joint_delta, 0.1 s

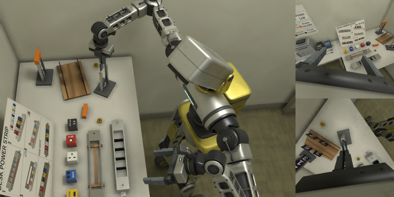R joints 53 96 -55 112 93 -87 153, 325 -457 237, 0 0 -100, -69 72 0, 4. L joints 40 72 7 142 -90 78 10, 366 216 473, 74 -45 -50, -63 -72 -30, 110. Torso joints 487. Base. Camera 584 533 1450, -26 -48 -83, -92 39 6

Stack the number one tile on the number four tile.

R495499495499496509498496 L501500499500500500500500 B500500500
